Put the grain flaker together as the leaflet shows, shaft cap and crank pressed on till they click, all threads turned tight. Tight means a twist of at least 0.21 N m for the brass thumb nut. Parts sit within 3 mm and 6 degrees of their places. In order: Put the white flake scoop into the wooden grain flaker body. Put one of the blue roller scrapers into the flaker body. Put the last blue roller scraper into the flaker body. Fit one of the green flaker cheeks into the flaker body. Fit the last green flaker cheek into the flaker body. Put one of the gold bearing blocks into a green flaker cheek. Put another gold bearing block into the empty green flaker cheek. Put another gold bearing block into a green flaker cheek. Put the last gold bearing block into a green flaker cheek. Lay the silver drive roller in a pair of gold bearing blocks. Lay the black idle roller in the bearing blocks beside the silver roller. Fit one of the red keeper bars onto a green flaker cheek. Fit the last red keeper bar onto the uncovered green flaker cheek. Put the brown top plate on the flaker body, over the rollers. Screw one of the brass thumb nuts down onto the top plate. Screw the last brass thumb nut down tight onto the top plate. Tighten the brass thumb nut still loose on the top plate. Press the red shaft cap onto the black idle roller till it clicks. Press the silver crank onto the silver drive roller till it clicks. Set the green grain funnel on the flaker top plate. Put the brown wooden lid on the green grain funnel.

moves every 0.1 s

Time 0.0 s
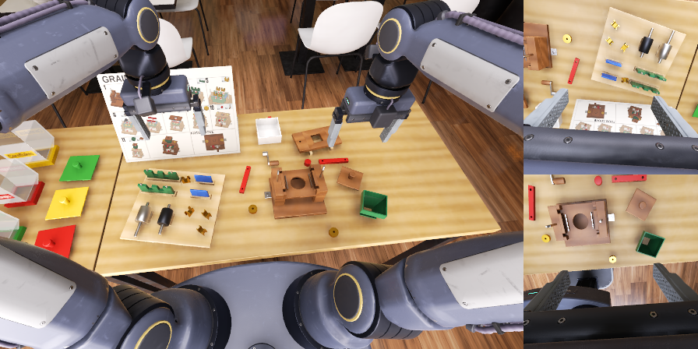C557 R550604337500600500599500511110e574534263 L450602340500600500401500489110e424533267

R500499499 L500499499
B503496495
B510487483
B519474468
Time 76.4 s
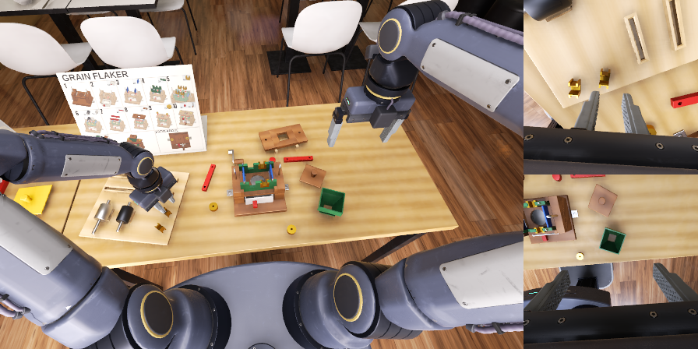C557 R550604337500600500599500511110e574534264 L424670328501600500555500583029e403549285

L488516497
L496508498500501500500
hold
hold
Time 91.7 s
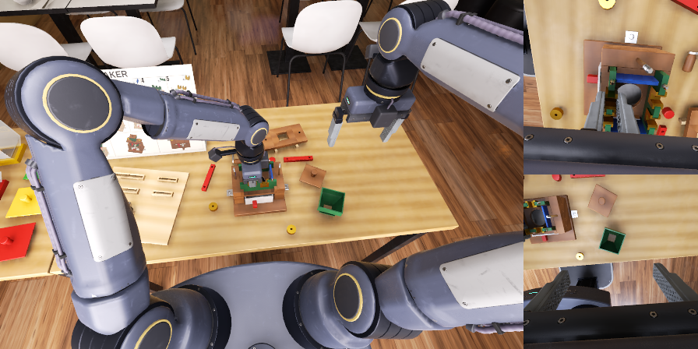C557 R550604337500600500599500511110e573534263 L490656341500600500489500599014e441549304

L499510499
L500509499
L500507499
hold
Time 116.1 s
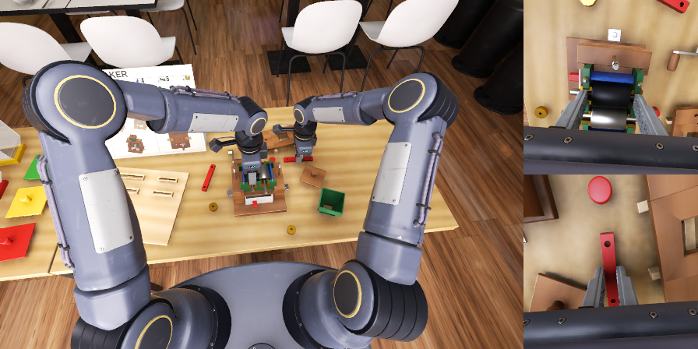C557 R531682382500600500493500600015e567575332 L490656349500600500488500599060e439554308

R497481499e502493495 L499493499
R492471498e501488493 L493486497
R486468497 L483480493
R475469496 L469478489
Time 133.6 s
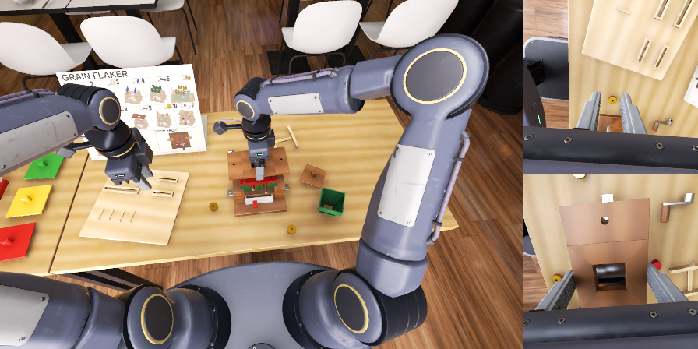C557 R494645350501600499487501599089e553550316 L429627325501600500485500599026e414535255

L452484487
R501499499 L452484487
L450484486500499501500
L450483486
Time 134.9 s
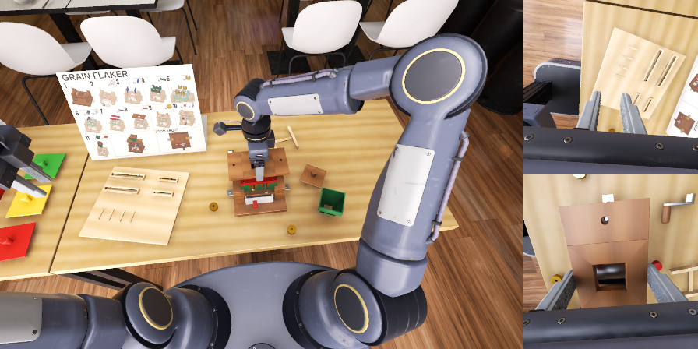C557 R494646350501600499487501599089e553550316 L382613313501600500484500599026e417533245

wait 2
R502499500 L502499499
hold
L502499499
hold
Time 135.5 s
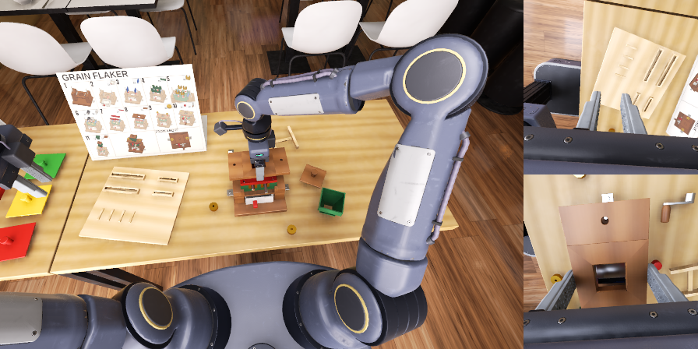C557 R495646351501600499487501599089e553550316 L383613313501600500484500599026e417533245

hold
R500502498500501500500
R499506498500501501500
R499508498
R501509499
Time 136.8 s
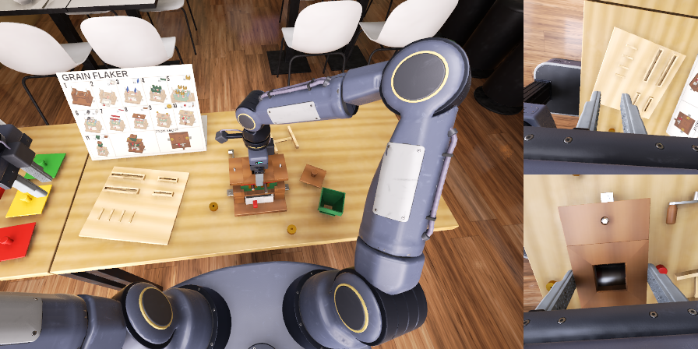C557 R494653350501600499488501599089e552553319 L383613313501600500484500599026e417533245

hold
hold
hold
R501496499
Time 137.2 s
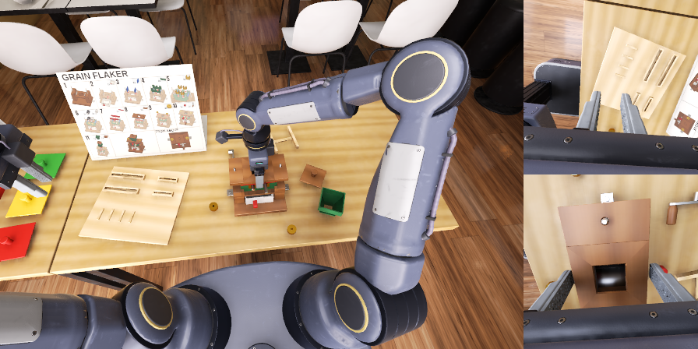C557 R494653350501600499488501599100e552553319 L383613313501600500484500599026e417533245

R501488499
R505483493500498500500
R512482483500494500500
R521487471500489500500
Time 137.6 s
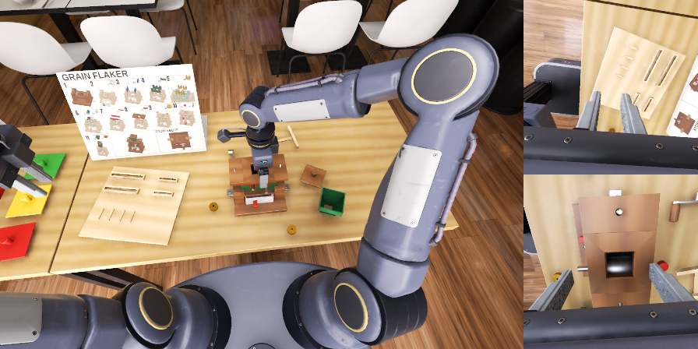C557 R497647346500600499482501598100e556550315 L383613313501600500484500599026e417533245

R528492462500484500500
R532496457500482500500
R533497454500482500500
R532501454500482500500
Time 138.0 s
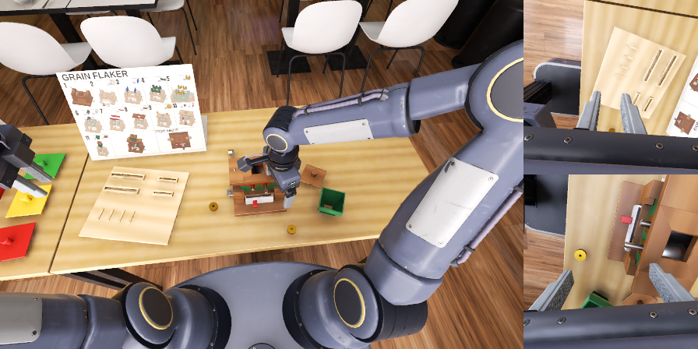C557 R509646330500600500461500592100e566542301 L383613313501600500484500599026e417533245

R532508456500482500500
R527522463500485500500
R519538475500490500500
R510549486499494500500
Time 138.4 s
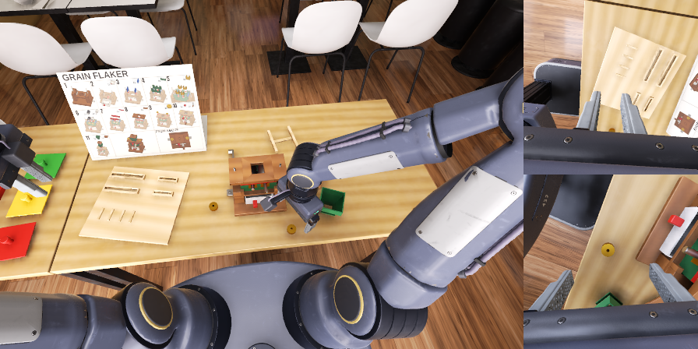C557 R520657315500600501442500581100e570540295 L383613313501600500484500599026e416533245

R504553494
R501547498e478524547
R500537499e480521536
R500523499e486514522
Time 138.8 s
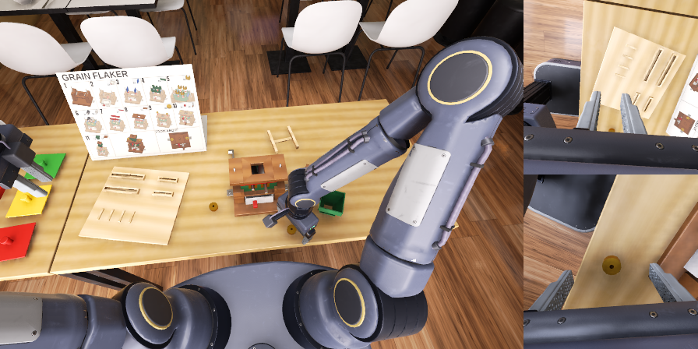C557 R520675314500600499441501580100e562550313 L383613313501600500484500599026e417533245

R500510499
hold
hold
hold
R501506500500500500460
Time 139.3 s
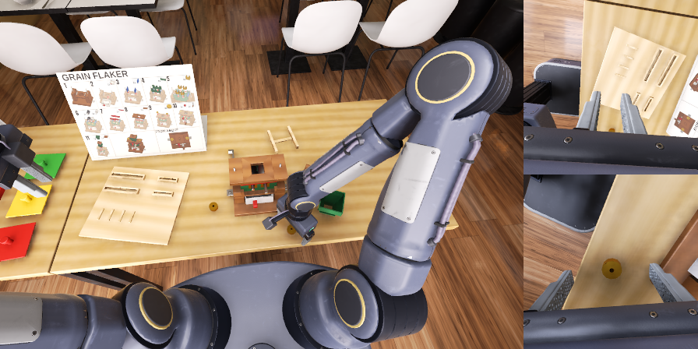C557 R520677314500600500441500580100e560552316 L383613313501600500484500599026e417533245

R501512501500500500460
R501513501500500500460
R500509500
R500505499
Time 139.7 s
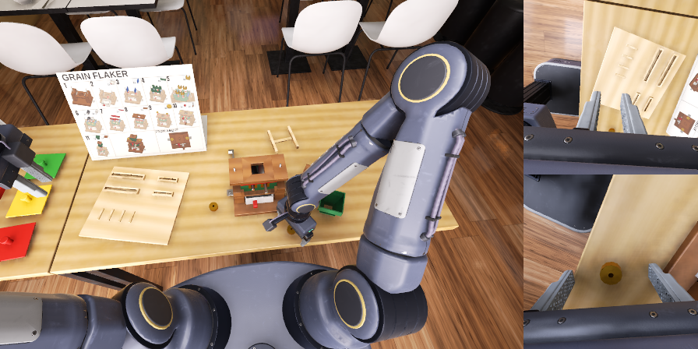C557 R520682314500600499441501581090e558555320 L383613313501600500484500599026e417533245

R500501499501500501460
R501500499501500500470
R501500499500500500460
R501500499500500500460
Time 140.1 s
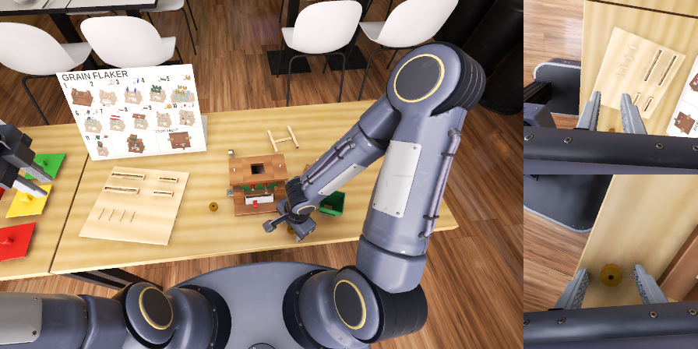C557 R520683314500600500441500580056e557555320 L383613313501600500484500599026e417533245

R501499500500500500460
R500499499500500500460
R500500499500500500472
hold
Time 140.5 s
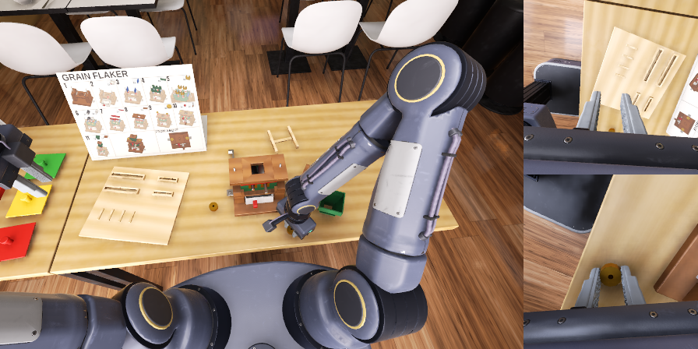C557 R520682314500600500441500580026e557555320 L383613313501600500484500599026e417533245

hold
hold
R501486500
R501470500
R500457501
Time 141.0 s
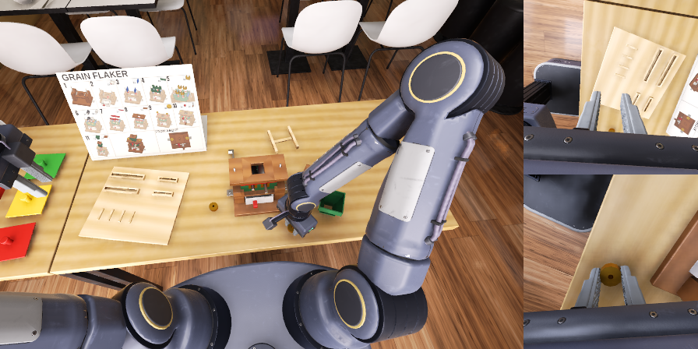C557 R520677314500600500441500581026e561551315 L383613313501600500484500599026e417533245

R499453504500498500500
R497453512500494500500
R496456521500490500500
R494464530499487500500
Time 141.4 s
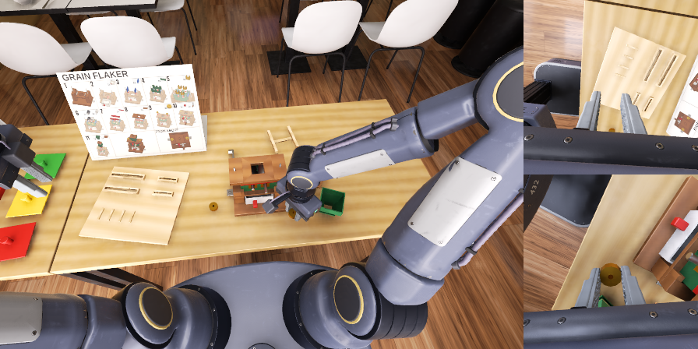C557 R519657320500600501434500576026e570543300 L383613313501600500484500599026e416533245

R492470537500484500500
R491476540500483500500
R491478542500482500500
R492481541500482500500
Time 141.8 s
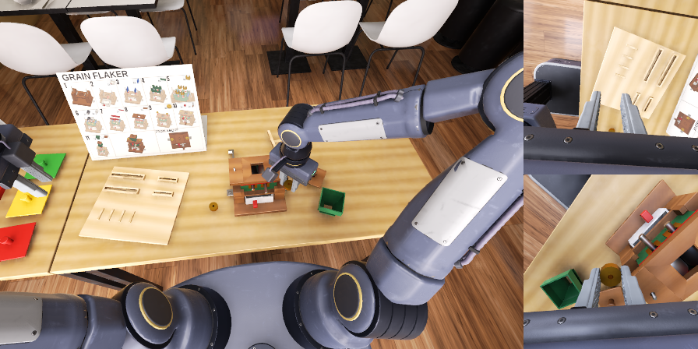C557 R516647334500600500420500560026e572545303 L383613313501600500484500599026e417533245

R493483538501483501500
R495493530501487500500
R496504520501488500500
R498506509501476500500e504512514
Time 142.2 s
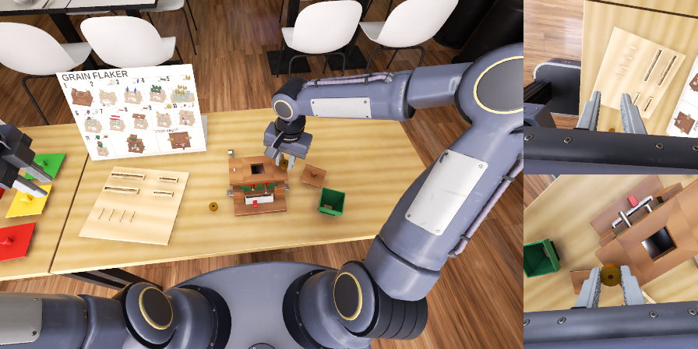C557 R513643349500600500408500539026e571550309 L383613313501600500484500599026e417533245

R500502502501460500500
R501500499500452500500
R500500499500450500500
R500499500500451500500
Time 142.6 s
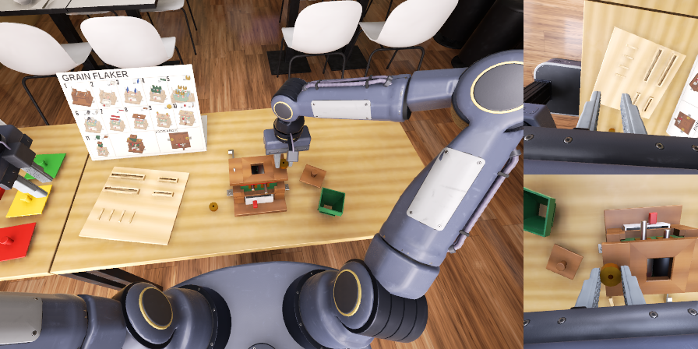C557 R513644350500600500403500478026e574554313 L383613313501600500484500599026e417533245

R501499499500452500500
R501499499500471500500
R500500499500488500500
R500500499
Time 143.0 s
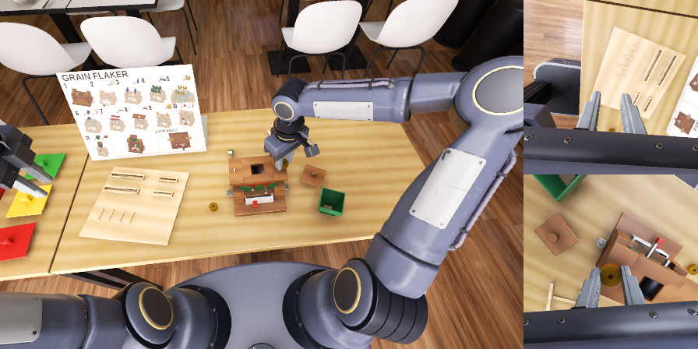C557 R513644350500600500422500437026e577557314 L383613313501600500484500599026e417533245

hold
R500499500
R497499504
R495500507
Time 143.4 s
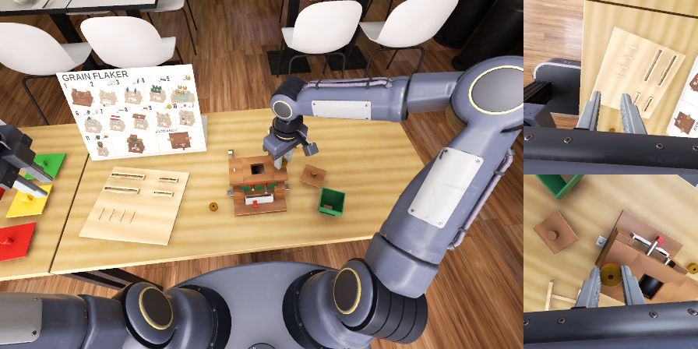C557 R512644351500600500422500437026e576557315 L383613313501600500484500599026e417533245

R496501506
R498502502500500501500
R500504499
R500505499
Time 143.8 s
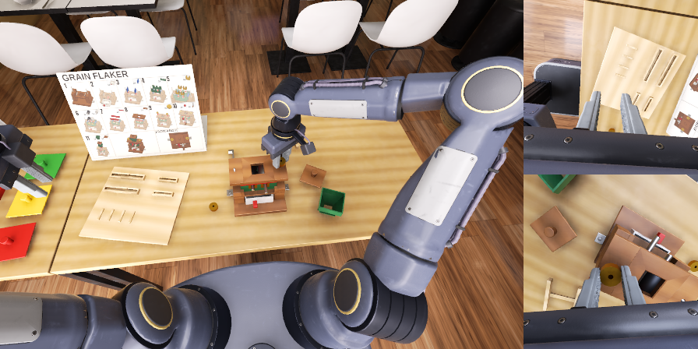C557 R511646352499600500422500437026e575558317 L383613313501600500484500599026e417533245

R500506499
R500506499
hold
hold
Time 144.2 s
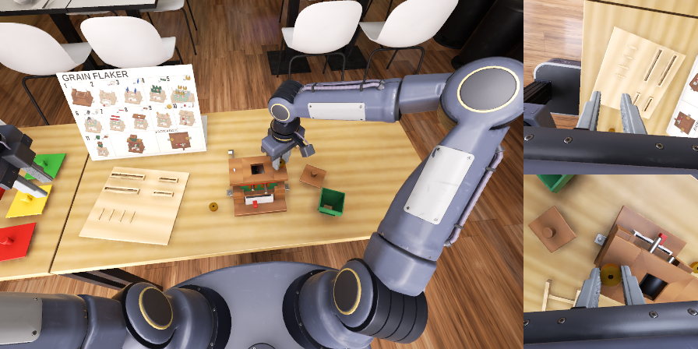C557 R511648352500600500422500437026e575559318 L383613313501600500484500599026e417533245

R501501499500522500500
R501501499500544500500
R501501499500555500500
R501501499500555500500e491492495
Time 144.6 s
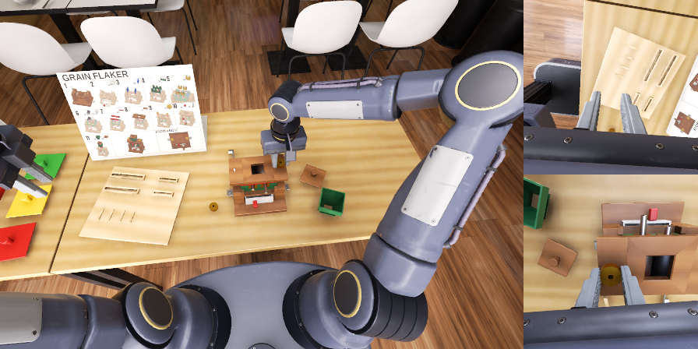C557 R511648352500600500400500492026e572556316 L383613313501600500484500599026e417533245

R500501499500554500500
R500501499500554500500
R500501499500554500500
R500501499500556500500
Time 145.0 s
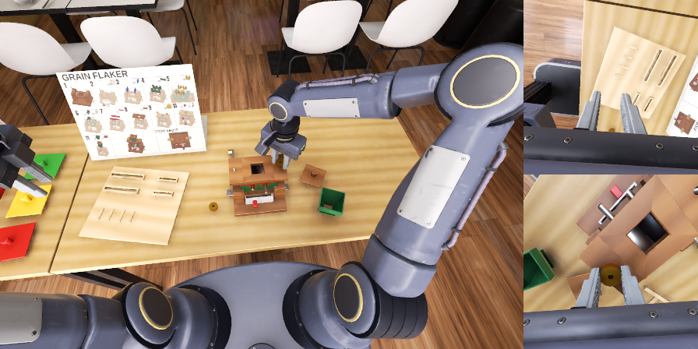C557 R511647352500600500423500564026e568552314 L383613313501600500484500599026e417533245

R500501499500556501500
R500501499500555501500
R500501499500555500500
R500501499500555500500
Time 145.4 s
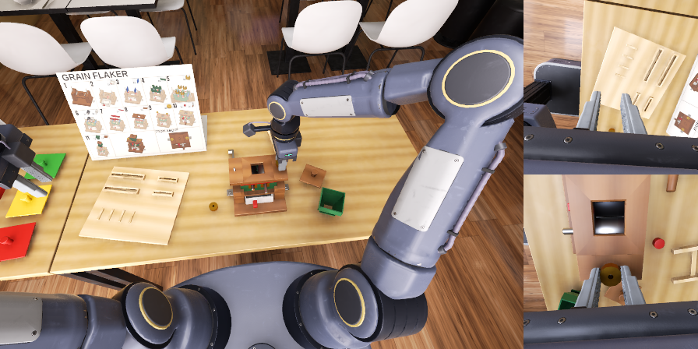C557 R511647352500600500492500600026e563548311 L383613313501600500484500599026e417533245

R500501499500555501500
R500501499500555501500
R500501499500555500500
R500501499500556500500
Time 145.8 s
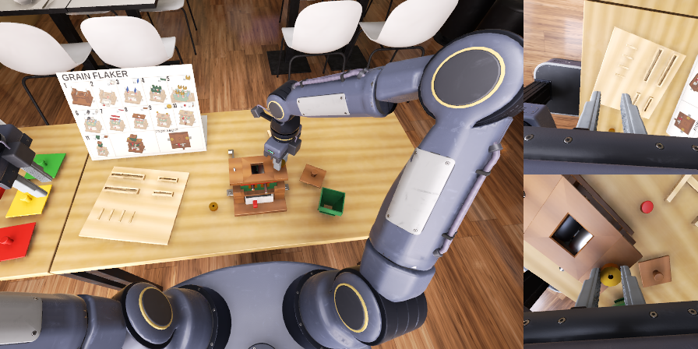C557 R511648352500600500565500576026e558545308 L383613313501600500484500599026e417533245

R500501499500556501500e491495497
R500501499500555501500
R500501499500556500500
R500501499500555500500
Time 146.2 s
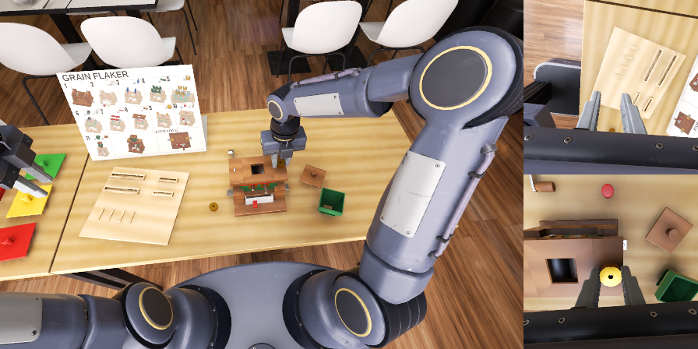C557 R511648352500600500600500508026e554543306 L383613313501600500484500599026e416533245

R500501499500556501500
R501501499500556501500
R501501499500555500500
R501501499500555500500
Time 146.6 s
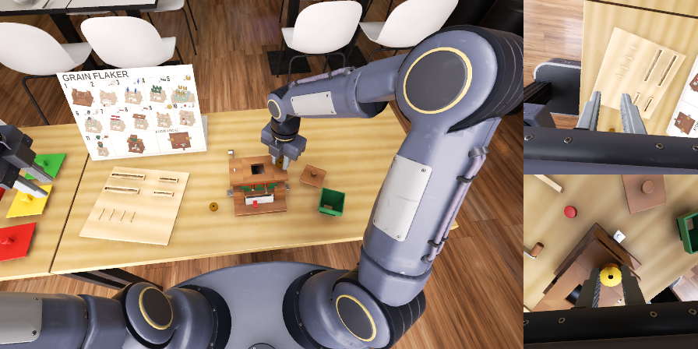C557 R511648352500600500581500442026e549541303 L383613313501600500484500599026e417533245

R501501499500554500500
R501501499500555500500
R501501499500555500500
R501501499500555500500
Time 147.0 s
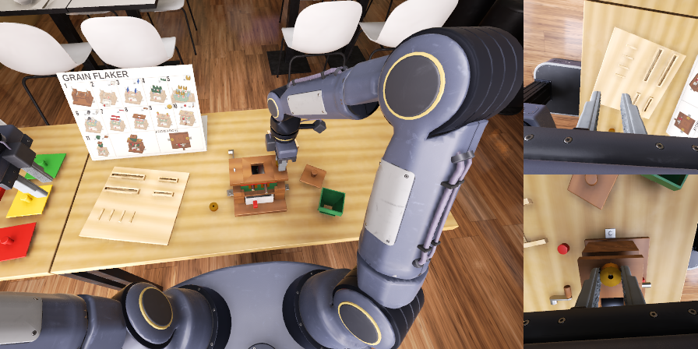C557 R511648352500600500507500400026e542539301 L383613313501600500484500599026e417533245

R501501499500556500500e486499495
R501501499500555500500
R501501499500555500500
R501501499500556500500e472499491
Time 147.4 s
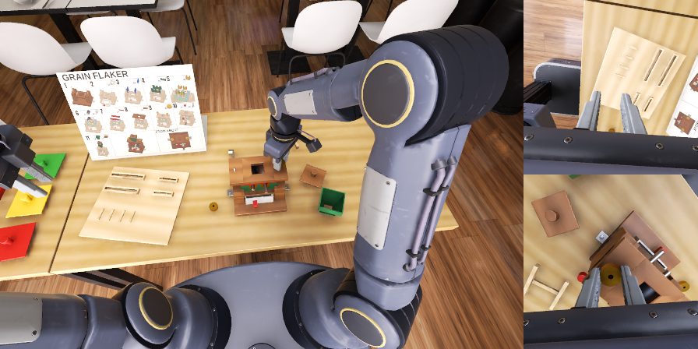C557 R511648352500600500434500425026e536538298 L383613313501600500484500599026e417533245

R501501499500556500500e456502486
R501501499500552500500e448505483
R501501499500533500500
Re484503496
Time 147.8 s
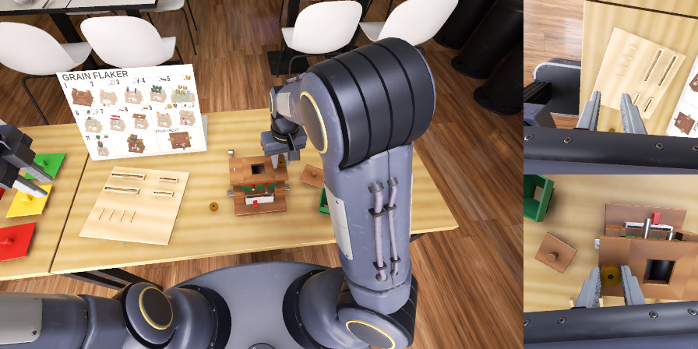C557 R511648352500600500403500475026e520539293 L383613313501600500484500599026e417533245

hold
hold
R501501499500500500512
hold
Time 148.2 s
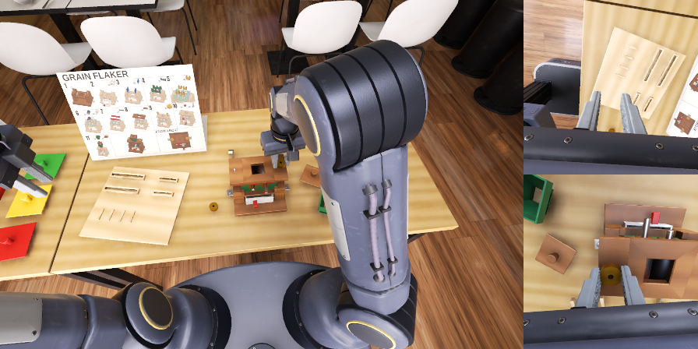C557 R511648352500600500403500475026e519540292 L383613313501600500484500599026e417533245

hold
hold
R500499499500497500500
R500499499500478500500e506499502
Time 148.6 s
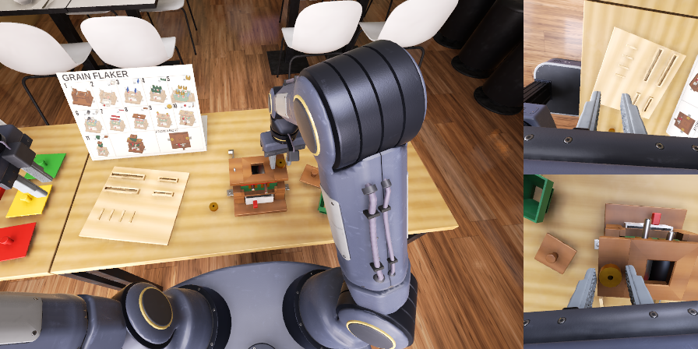C557 R511648352500600500404500471038e519540292 L383613313501600500484500599026e417533245

R501499499500457501500
R502500500500445501500
R502500499501444500500
R501499499501444500500
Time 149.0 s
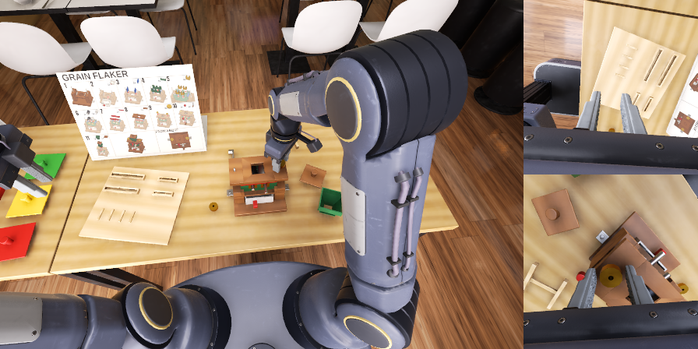C557 R511648352500600500453500412038e526538295 L383613313501600500484500599026e417533245

R500499499500444500500
R501499500500443500500
R501499500500443500500
R501500499500443500500
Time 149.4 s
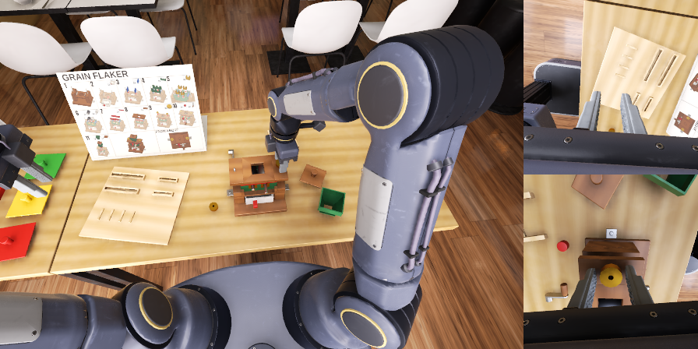C557 R511648352500600500523500403038e535538298 L383613313501600500484500599026e417533245

R500500499500444500500
R501499499500444500500
R501499499500443500500
R501500499500444500500
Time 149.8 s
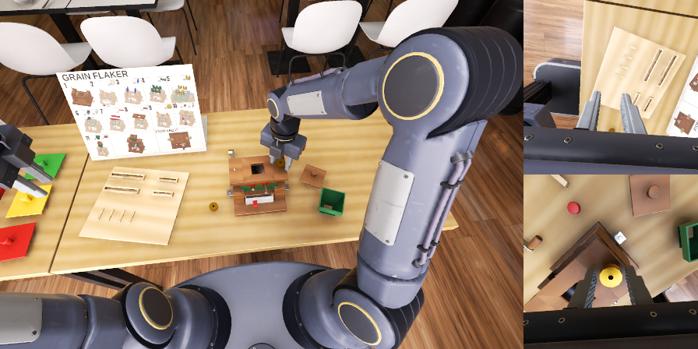C557 R511648352500600500591500459038e542539301 L383613313501600500484500599026e417533245

R501500499500444500500
R501499499500443500500
R500499499500444500500
R500500499500444500500
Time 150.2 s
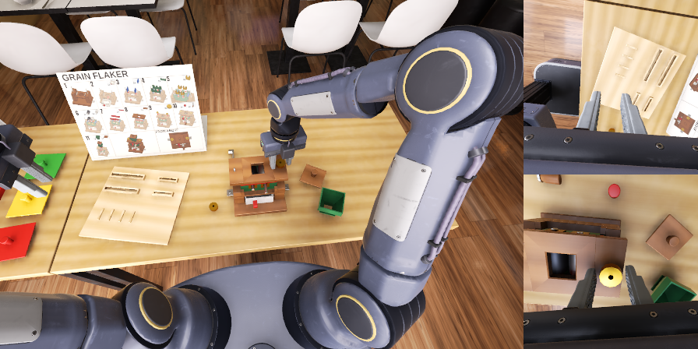C557 R511648352500600500592500540038e548540303 L383613313501600500484500599026e417533245

R501500499500443500500
R501500499500445500500
R501499499500443500500
R501499499500443500500
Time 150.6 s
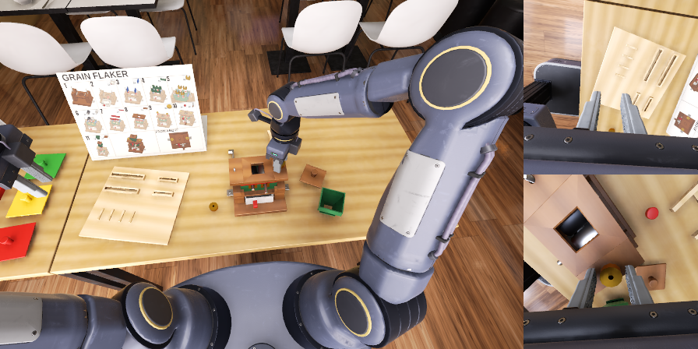C557 R511648352500600500535500594038e554543306 L383613313501600500484500599026e417533245

R500500499500443500500
R500500499500443500500
R500500500500444500500
R501499500500443500500
